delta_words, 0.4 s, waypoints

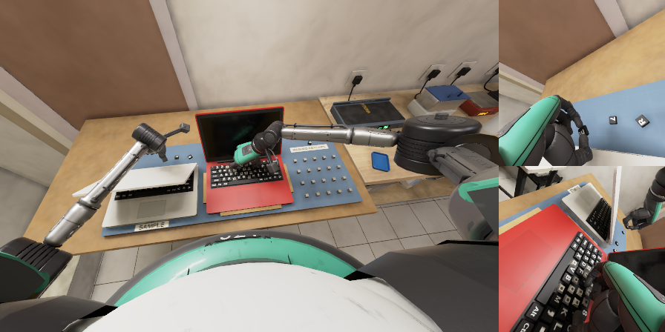R -10 580 358, 9 99 14, -99 10 -8, 26, tips 16 17 107, 17 74 106, 6 43 74, -10 40 66, -21 39 59. L -335 536 382, -11 99 -7, 61 1 -79, 5, tips 18 -32 107, 18 -60 108, 7 -44 65, -10 -41 58, -22 -41 52. Base. Head -7 58. Camera 1465, 0 85 53, 100 0 0

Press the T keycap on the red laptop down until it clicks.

R right 50 up 30 tipaway 1 cw 12 open 2t500500500i499504503m500500500r500500500l500500500 L right 60 up 30 near 20 cw 30 close 5t500498498i500504498m500500501r500500500l501501501 B500500500 E500500
